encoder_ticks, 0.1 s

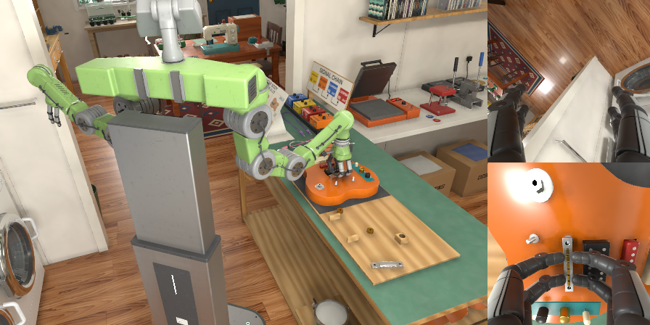R joints 32 9 42 61 122 144 52, 483 -450 71, -1 -1 -100, 78 62 -1, 7, tips 18 -12 130, 18 11 130, -18 12 130, -18 -12 130. L joints 77 38 47 39 162 124 62, 332 791 305, 49 23 -84, -87 19 -45, 126, tips 18 74 147, 18 -74 147, -18 -74 147, -18 74 147. Torso joints 787. Base. Camera -885 -552 966, 79 31 -52, 33 -94 -5
2412,2147,2520,2739,3438,3692,2639,7,18,-12,130,18,11,130,-18,12,130,-18,-12,130,2920,2478,2580,2487,3891,3464,2751,126,18,74,147,18,-74,147,-18,-74,147,-18,74,147,787,0,0,2048

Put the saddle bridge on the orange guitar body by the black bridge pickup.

2412,2148,2510,2743,3447,3680,2648,0,18,-6,127,18,-1,123,-18,-1,123,-18,3,121,2920,2478,2580,2488,3891,3464,2751,126,18,74,147,18,-74,147,-18,-74,147,-18,74,147,787,0,0,2048
